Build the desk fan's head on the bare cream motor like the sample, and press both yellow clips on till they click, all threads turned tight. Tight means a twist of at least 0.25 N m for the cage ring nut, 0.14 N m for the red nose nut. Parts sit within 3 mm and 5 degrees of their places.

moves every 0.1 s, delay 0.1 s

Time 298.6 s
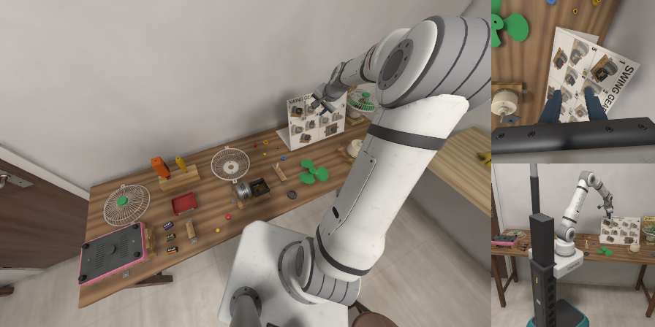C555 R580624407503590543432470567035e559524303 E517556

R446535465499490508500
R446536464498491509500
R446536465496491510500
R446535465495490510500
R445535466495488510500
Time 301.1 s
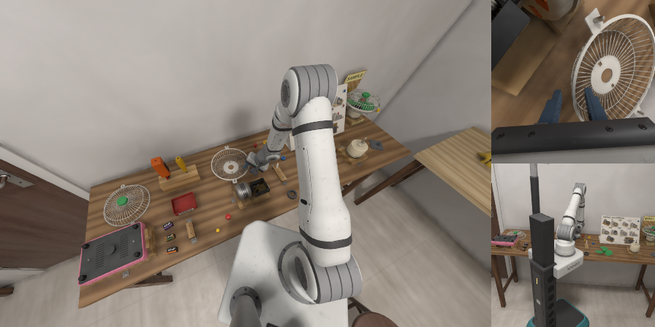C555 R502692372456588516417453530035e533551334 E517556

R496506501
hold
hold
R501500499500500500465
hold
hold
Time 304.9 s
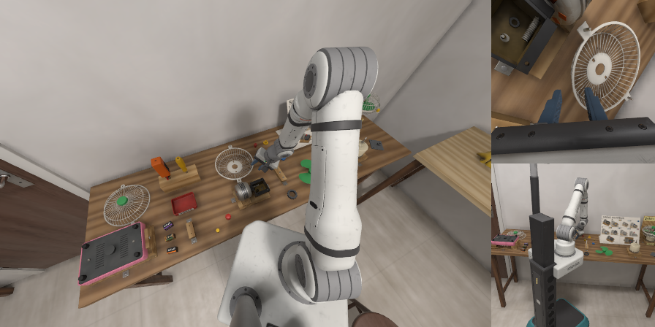C555 R513679369457588519419453536035e541540325 E517556

R488525506
R491520504
R492516504
R494514503
R495511502
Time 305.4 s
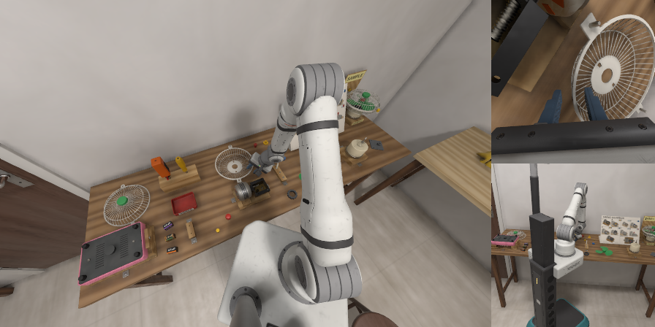C555 R507692371457588519419453536035e536550334 E517556

R497506501
hold
hold
R500500500500500500465
hold
hold
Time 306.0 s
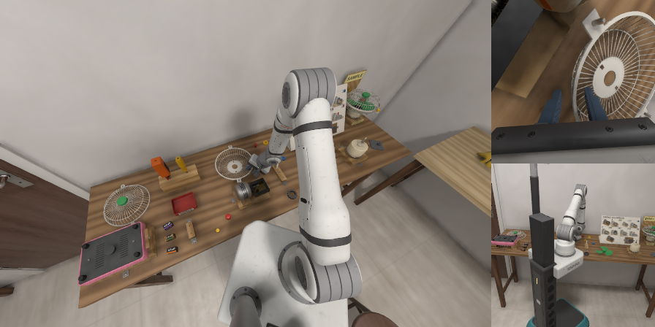C555 R506695372457588519419453536035e535553336 E517556

hold
hold
hold
hold
hold
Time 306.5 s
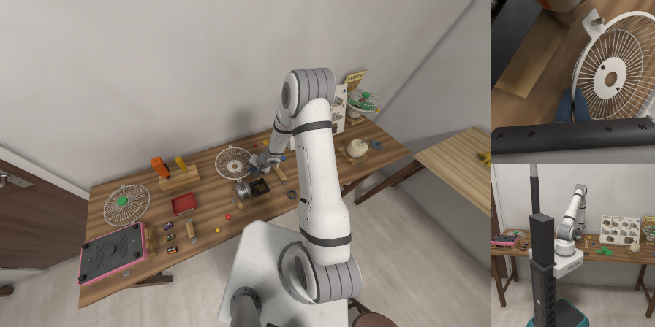C555 R506695372457588519419453536004e535553336 E517556

hold
hold
R500485500
R502472501501501501500
R511463504502504501500
R523464507502507500500
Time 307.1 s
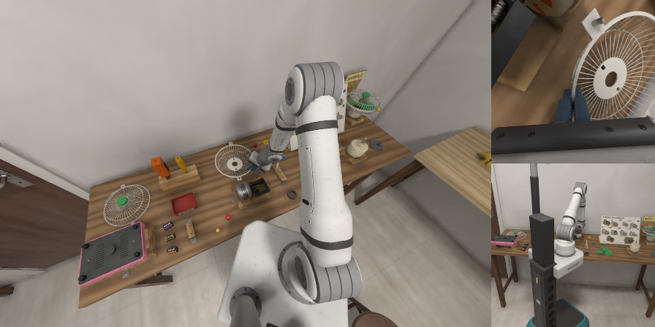C555 R506688372457588520420453536004e535549332 E517556

R539464506501511500500
R552466502500515501500
R561471495499518501500
R564477490498519500500
R565482489498520500500
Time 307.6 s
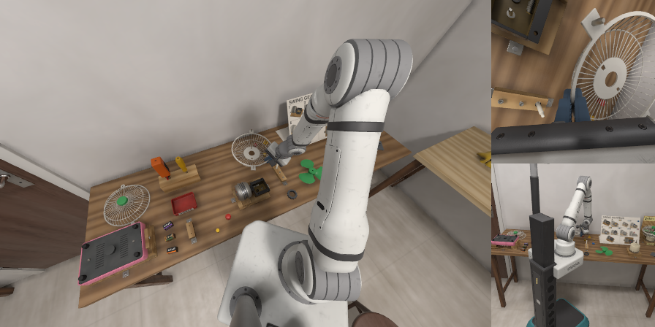C555 R530671373463588530431452555004e548535320 E517556

R567484490499521500500
R568484492499522500500
R568484495500522499500
R568484498500522499500
R569485500500522500500
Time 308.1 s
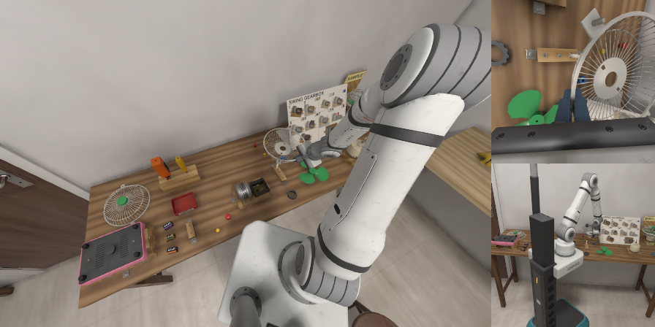C555 R565663369476589540456454577004e563528307 E517556

R569484503500521500500
R569484505501520499500
R569484506501520499500
R569484507501519499500
R568485508501518499500
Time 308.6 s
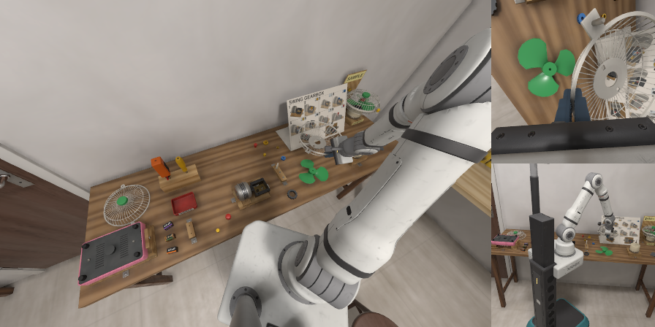C555 R600655371492589546487453588004e574526299 E517556

R568485509501517500500
R568485510501515500500
R568486510501514499500
R565489511501513499500
R560492510501511500500
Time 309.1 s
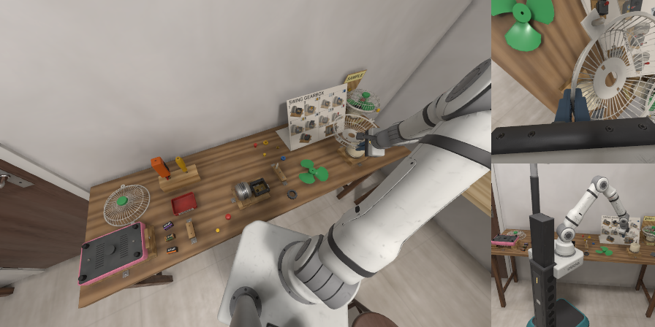C555 R635648375506588547511453587004e585530298 E517556

R548498508501508500500
R534503505500506499500
R518510503500504499500
R507514501
R501511500
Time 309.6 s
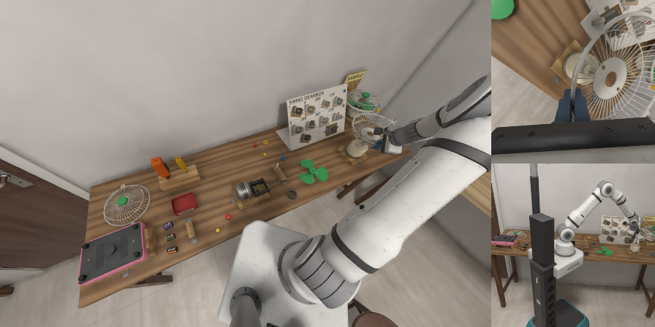C555 R654649378511588546522453586004e595537301 E517556

hold
hold
hold
R501506503498499500500
R501514505496499501500
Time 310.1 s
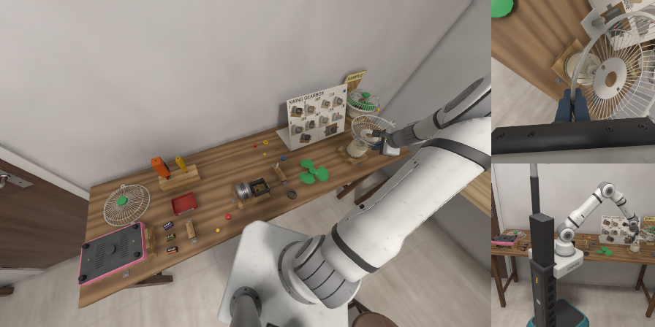C555 R654652378511588546521453586004e596538302 E517556

R500520505496499501500
R500521502
R500520500
R500517499
R500511500
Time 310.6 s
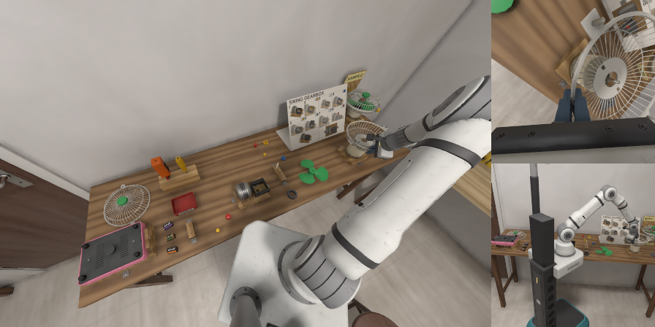C555 R654662380510590542521457588004e599544307 E517556

hold
hold
hold
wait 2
R500503499501500499500
R500508499
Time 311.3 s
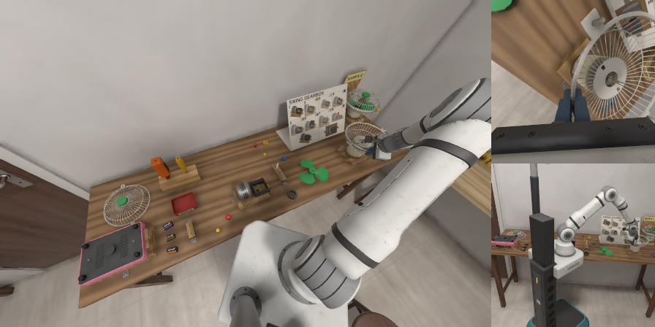C555 R654664380510590542521457588004e600546308 E517556

R500510499
R500509500
R500510500
R500510500
R500506500
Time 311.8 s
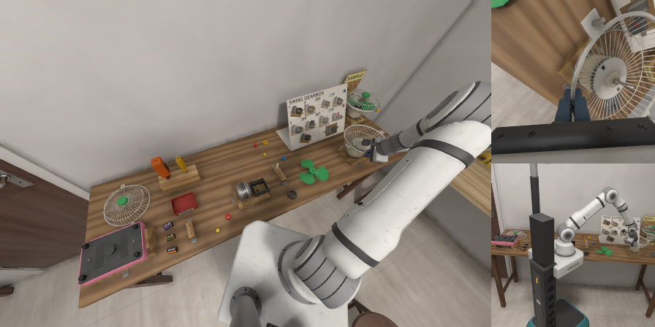C555 R654668380511590542521457588004e602548309 E517556

R500502500
hold
hold
R500500500500500500521
hold
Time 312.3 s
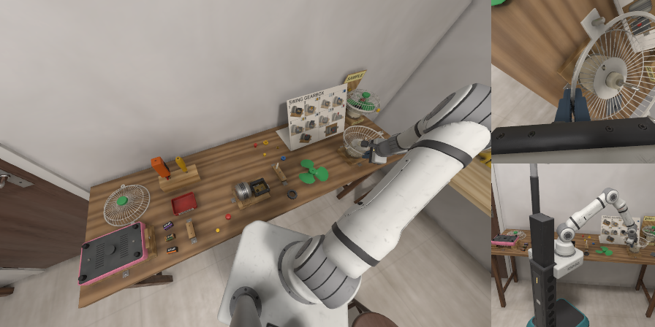C555 R654670380511590542520456588004e602549310 E517556

hold
hold
hold
hold
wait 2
R498485493
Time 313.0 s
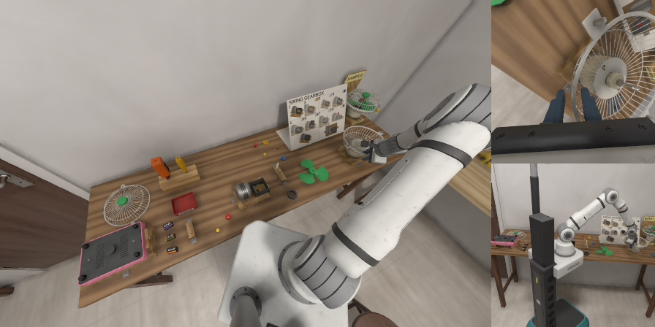C555 R654670380511590542520456588025e602549310 E517556

R496472487500500500540
R495468485500500500540
R493476487500500500540
R486487488498498500539
R474494484496495499500
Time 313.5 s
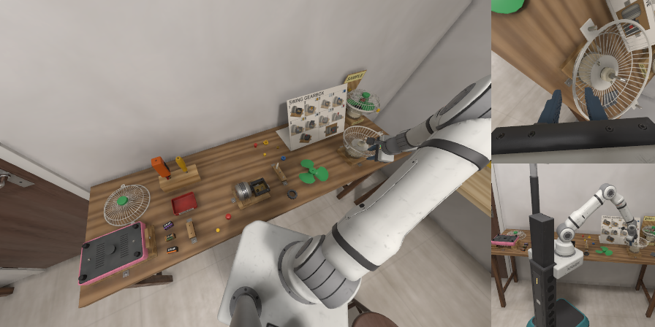C555 R652659375511590542520456588040e598541304 E517556

R458500479494490499500
R445505475492486498500
R438509473490481497500
R434511473490477496500
R434512474490473496500
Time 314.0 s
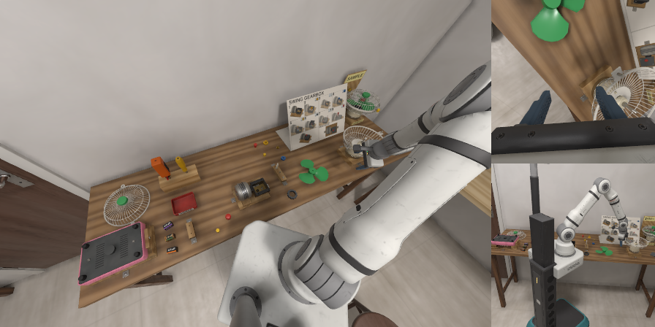C555 R630660364506594534501466594070e587532300 E517556

R434514475489470496500
R434515476489467496500
R434516477489465496500
R434518478490463497500
R435519479490461497500
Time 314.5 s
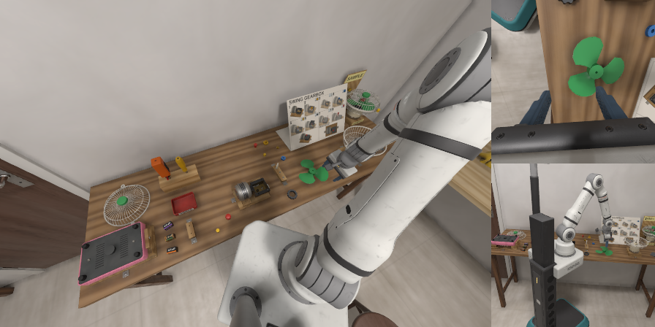C555 R596667351501598517448485584070e574527302 E517556

R436521479491460497500
R440522479492462497500
R451522482494468498500
R465521487496476499500
R481521493497486500500
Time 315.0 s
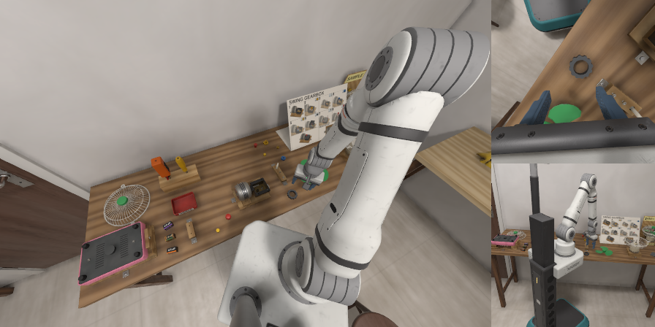C555 R565678340500600502406499535070e559530312 E517556

R492520497
R499513500500499501500
hold
hold
hold
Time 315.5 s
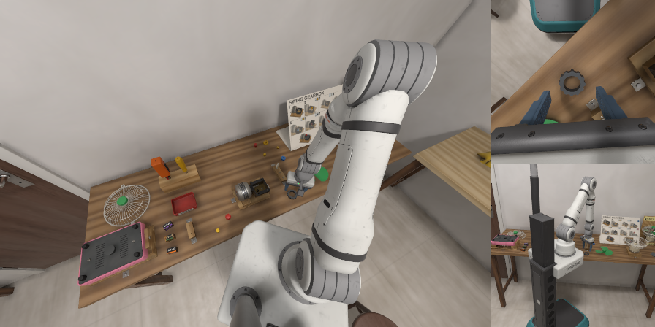C555 R560686338500600500403500523070e557535319 E517556

R500504500500490500500
R500508500500480499500
R501511500500473499500
R501512500500473500500
R501516499500481500500
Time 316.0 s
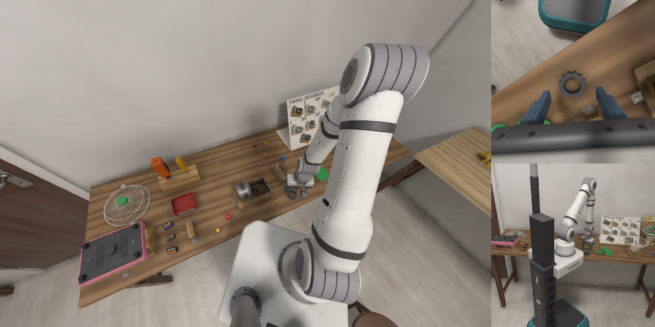C555 R560688338500600500400500499070e557538322 E517556

R500520500500491500500
R499519500
R500515500500500500460
R500508500500501500460
R500502500500500500460
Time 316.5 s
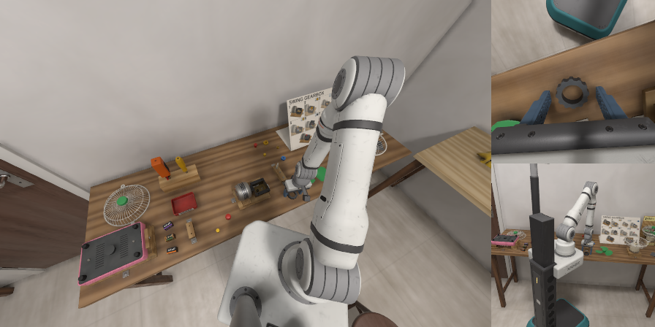C555 R560697338500600500402500482070e559545329 E517556

R500499500500500500460
R500499499500500500460
R500500499500500500490
R500500500500500500490
R500500500500500500490
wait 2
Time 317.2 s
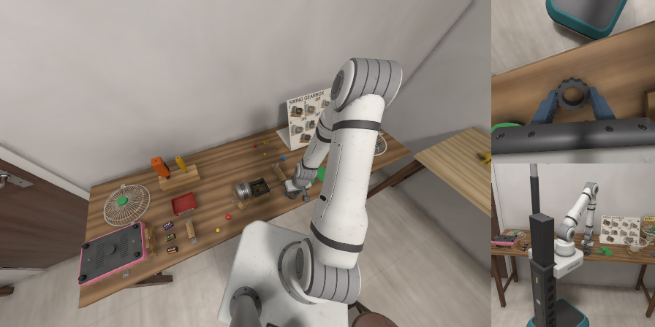C555 R560698338500600500402500482049e559546330 E517556

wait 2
R501485500500499500500
R503469501500497499500
R512457506500493499500
R523455513500488499500
R535455523499483499500
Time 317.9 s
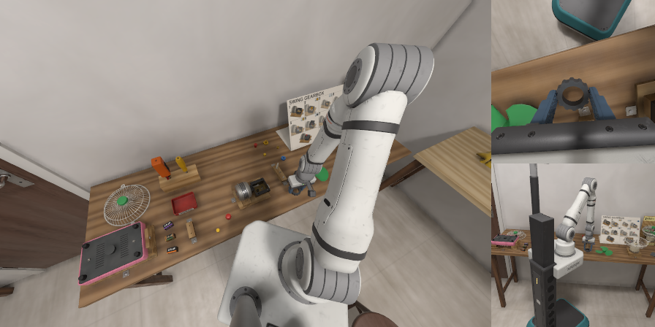C555 R564685340501600500403501475049e559537321 E517556

R543457528499480499500
R547460533499476500500
R548463535500473500500
R549468538500469500500
R551472538500466500500
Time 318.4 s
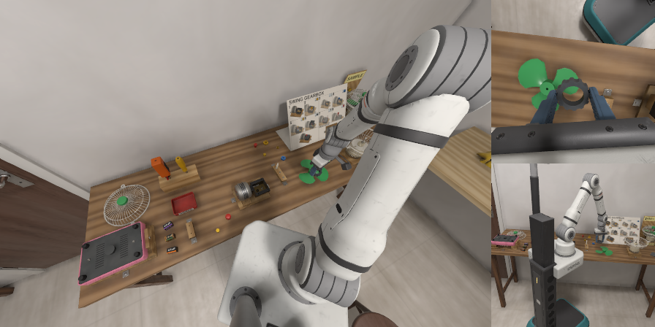C555 R586664355500600500421500438049e566528307 E517556

R553478538500463500500
R556481538500461500500
R557484537500461499500
R558486536500461499500
R558488536500461500500
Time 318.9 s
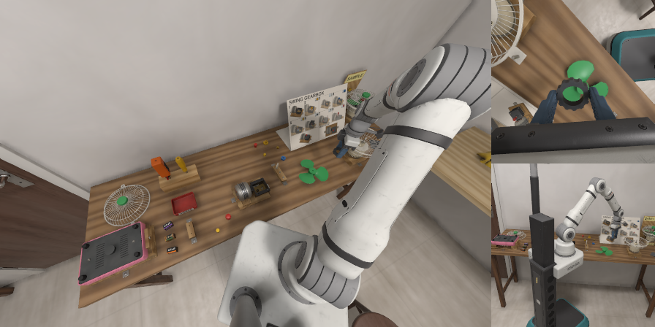C555 R614653375500600499477499403049e577534311 E517556

R559489536500462500500
R559490535501464499500
R558492534501467499500
R554496532501471499500
R549501529500476500500
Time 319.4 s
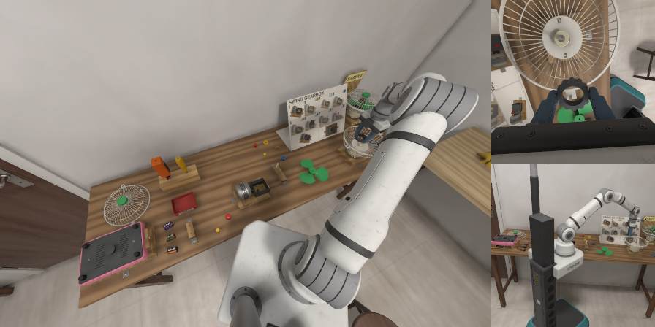C555 R644648393500600499539500408049e593552321 E517556

R538506523500482500500
R528511517501488499500
R516518510501492499500
R508525505501495499500
R503530502
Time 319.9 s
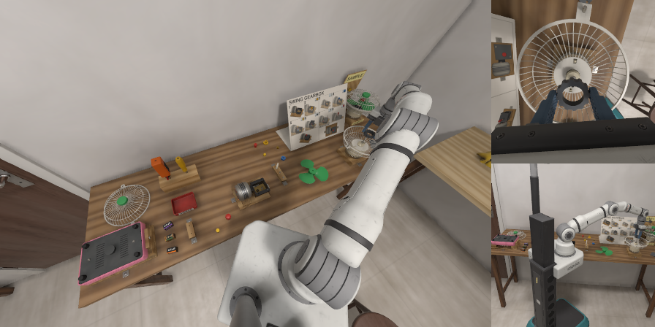C555 R659654402500600500561500421049e604576329 E517556

R501529501
R500518500500500500500
hold
R499499500
hold
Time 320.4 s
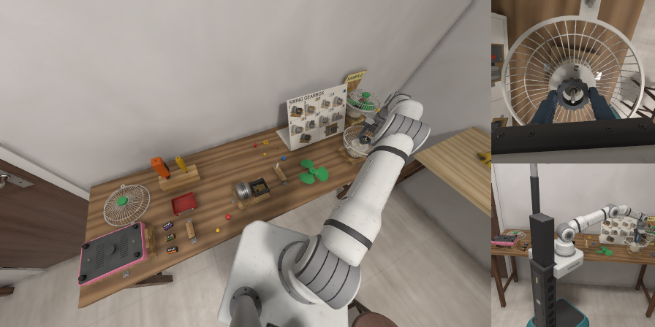C555 R659664402500600500562500422049e605581331 E517556

R500501500
R499506499
R498511498500500501500
R498512499
R500511500
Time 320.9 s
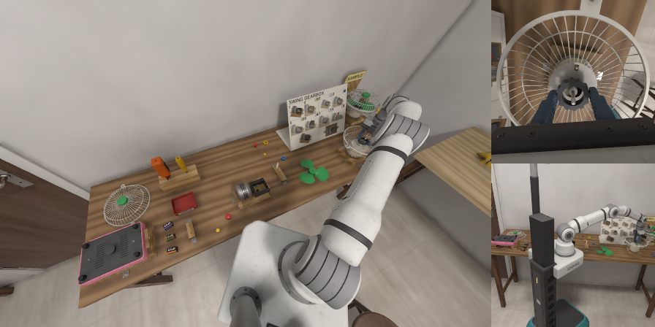C555 R659667402500600500562500422049e605581331 E517556

R500510500
R500509499
hold
hold
R499501500500523500500
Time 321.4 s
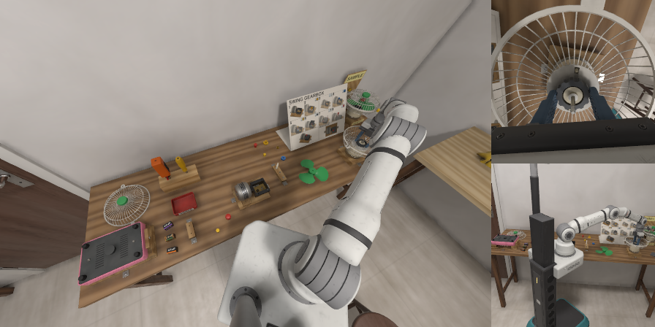C555 R659671402499600500562500422049e605584331 E517556

R499501500500546500500
R499501500500558500500
R499501500500559500500
R499501500500559500500
R499501500500558500500
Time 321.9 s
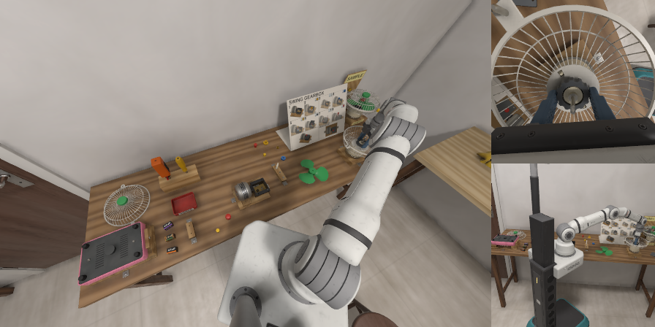C555 R659671402499600500485500401049e605584331 E517556

R499501500500559500500
R499501500500559500500
R499501500500559500500
R499501499500559500500
R499501499500559500500
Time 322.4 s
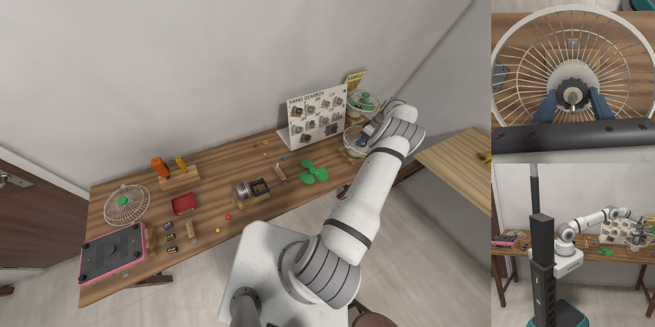C555 R659671403500600500408500462049e605584332 E517556

R499501499500559500500
R499501499500559500500
R499501499500559500500
R499501499500559500500
R499501499500559500500
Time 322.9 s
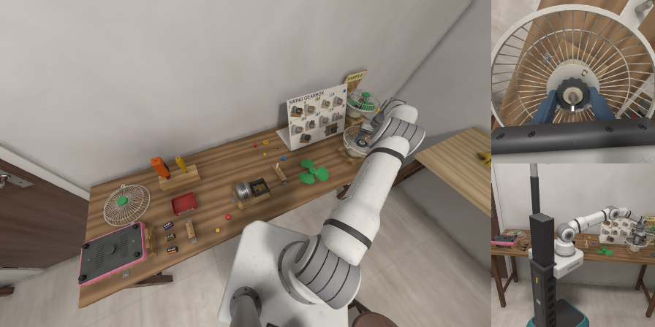C555 R659671403500600500420500560049e605585332 E517556

R499501499500559500500
R499501499500559500500
R498501499500559500500
R498501499500559500500
R498501499500559500500
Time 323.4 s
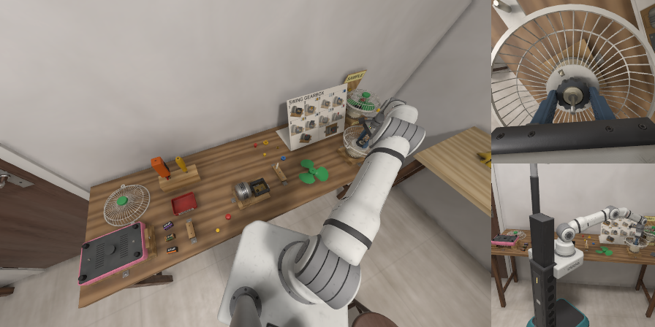C555 R659671402500600500511500599049e605585332 E517556

R498501499500559500500
R498501499500559500500
R498501500500558500500
R498501500500558500500
R498501500500559500500
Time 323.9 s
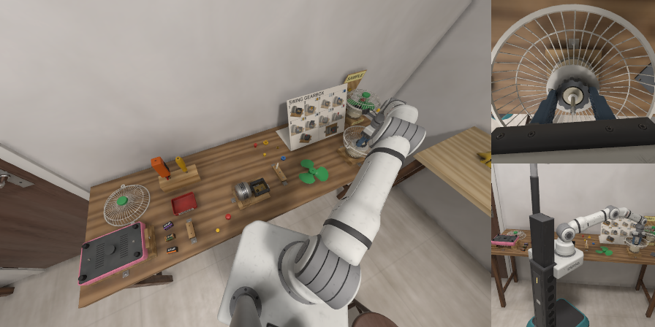C555 R659671402500600500591500542049e606584332 E517556

R498501500500559500500
R498501500500555500500
R499501500500536500500
R499501500500515500500
hold
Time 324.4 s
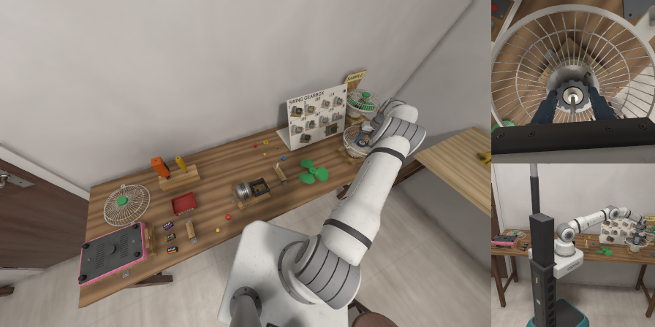C555 R659671402499600500592500461049e605584332 E517556

hold
R499501500500500500513
hold
hold
hold
R500499500500497500500
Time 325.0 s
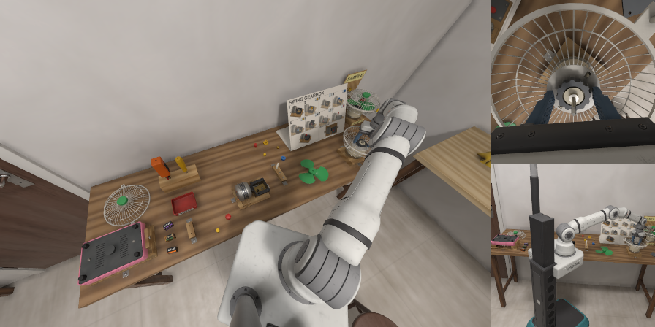C555 R659672402499600500592500460062e605584331 E517556

R500499500500478500500
R500499500500457500500
R500499500500446500500
R500499500500444500500
R500500500500443500500
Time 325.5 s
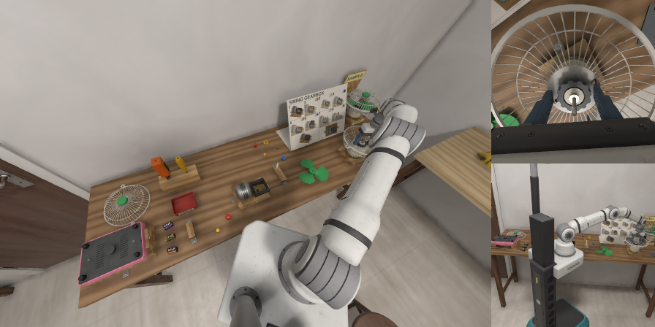C555 R659671402499600500600501509062e605584332 E517556

R500500500500443500500
R500499499500444500500
R500499499500444500500
R500499500500443500500
R500500500500443500500
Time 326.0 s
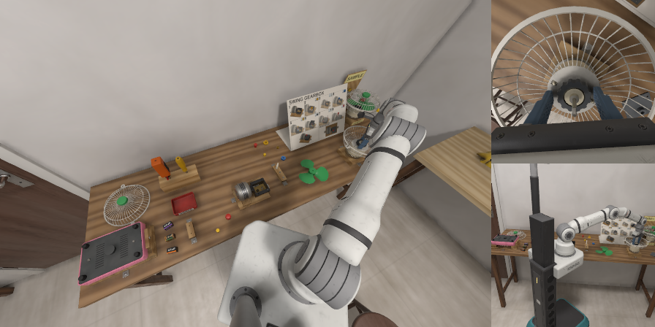C555 R659671402500600500546500589062e605584331 E517556

R500500500500443500500
R500499500500444500500
R500499500500444500500
R500500500499443500500
R500500499499443500500
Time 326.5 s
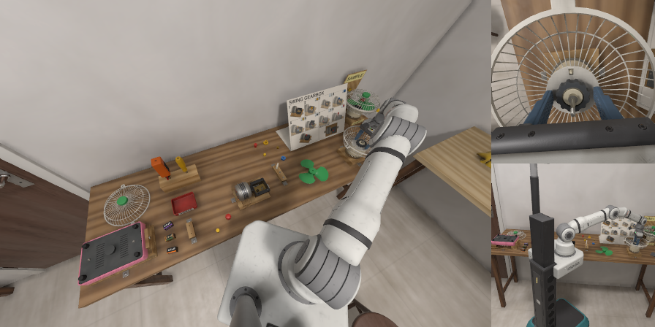C555 R659671402500600500449499586062e605584331 E517556

R500499500500444500500
R500499500500444500500
R500499500500443500500
R500500500500443500500
R500500500500444500500
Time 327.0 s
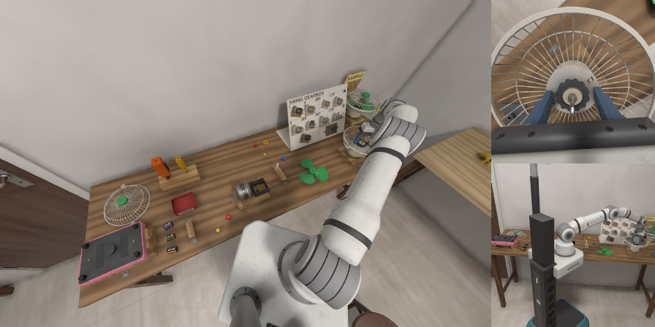C555 R659671402500600500400500503062e605584332 E517556

R500499500500444500500
R500499500500443500500
R500499500500443500500
R500500500500443500500
R500500500500444500500
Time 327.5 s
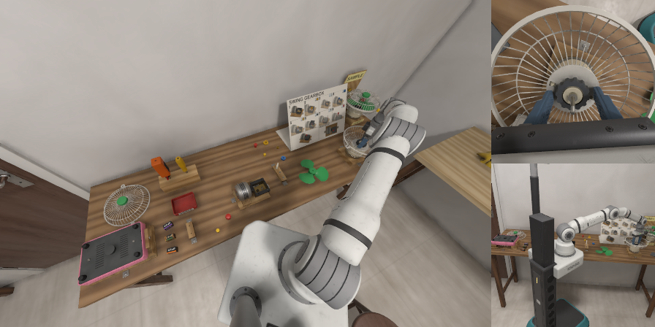C555 R659671402499600500444500417062e605584332 E517556

R500500500500444500500
R500499499500443500500
R500499499500446500500
R500500500500459500500
R500500500500474500500
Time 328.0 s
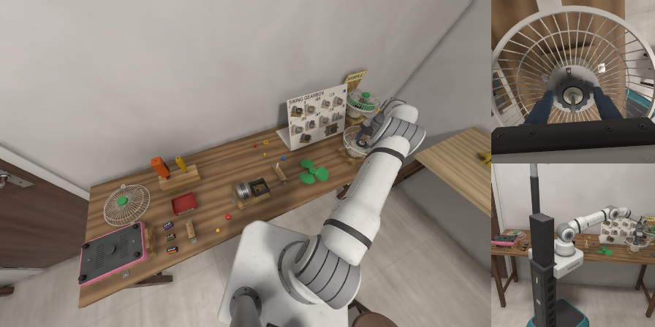C555 R659671402499600500539500408062e605584332 E517556

R499500500500488500500
hold
hold
R500499500500500500460
R500499500500500500460
R500500500500500500460
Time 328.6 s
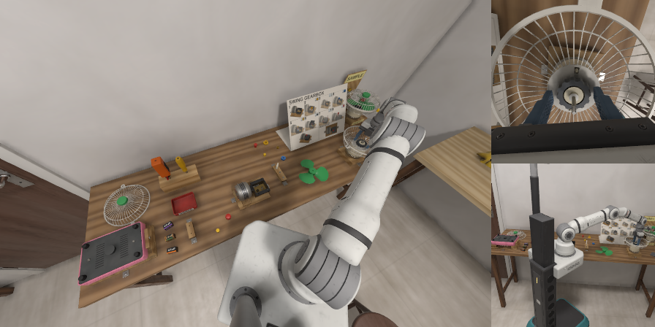C555 R659671402499600500560500420062e605584332 E517556

R500500500
R500500500500500500460
R500500501501500500490
R500500501501504500490
R500500501500523500490
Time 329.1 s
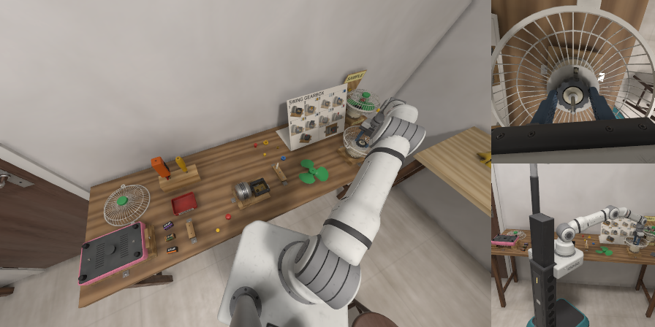C555 R659671402500600500559500420049e605584332 E517556

R500500501501544500500
R500500500501556500500
R500500500500558500500
R500500500500558500500
R500500500501558500500
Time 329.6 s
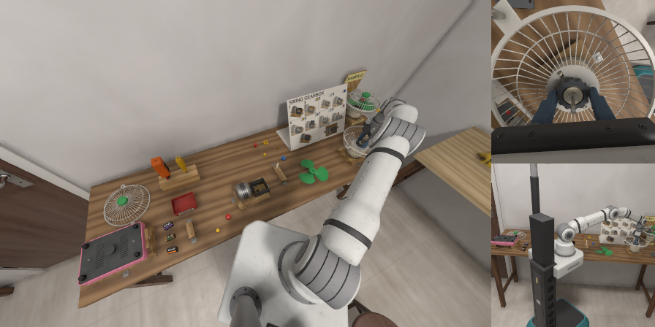C555 R659671402499600500482500402049e605584332 E517556

R500500500500558500500
R500500500500558500500
R500500499500558500500
R499500499500558500500
R499500499500558499500
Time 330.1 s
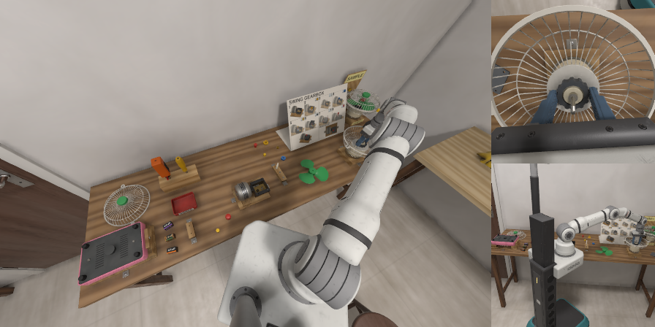C555 R659671402499600500406499465049e605585331 E517556

R499500499500558499500
R499500499500558500500
R499500499500557500500
R499500499500557500500
R498500499500558500500
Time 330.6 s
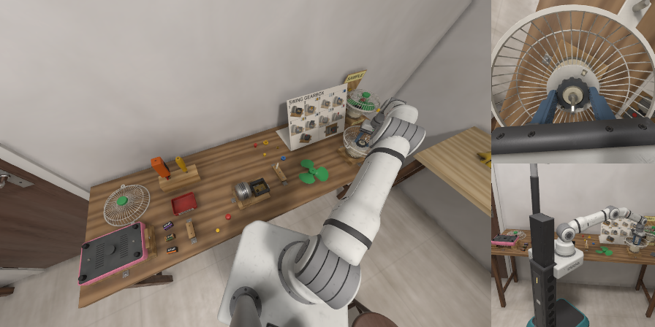C555 R659671402499600500421499562049e605585331 E517556

R498500499500558500500
R498500499500558500500
R498500500500558500500
R498500500500558500500
R498500500500558500500
